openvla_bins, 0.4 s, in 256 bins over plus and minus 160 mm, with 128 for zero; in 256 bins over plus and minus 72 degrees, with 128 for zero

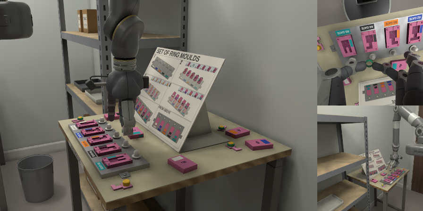R -94 67 835, -3 94 35, -24 -35 91, 13, tips 0 -21 158, 30 101 173, 0 15 160, -30 100 174. Base. Camera 376, 0 -96 -28

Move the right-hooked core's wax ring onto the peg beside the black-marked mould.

126 142 144 128 141 131 0 128 128 128 128 128 128 128 128 128 128 128 128 128 128 128
